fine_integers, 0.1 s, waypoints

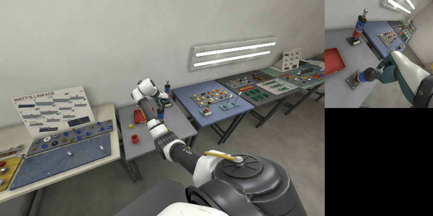R 558 -342 301, -1 0 -100, 21 -98 -1, 1, tips 15 35 125, 16 59 127, 6 44 74, -10 40 66, -21 39 60. Base. Head -32 43. Camera 64 -47 807, 62 -39 -68, -53 -85 0
55835,-34230,30094,-31195,-3242,80,148,1516,3469,12495,1572,5862,12653,630,4374,7415,-962,4018,6582,-2106,3895,5973,0,0,0,-5601,7492

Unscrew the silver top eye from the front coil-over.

55702,-34184,30102,-29487,-10693,103,0,1516,3969,12295,1672,5062,12353,619,4388,7346,-966,4024,6581,-2106,3896,5873,-6,-25,2,-5583,7493
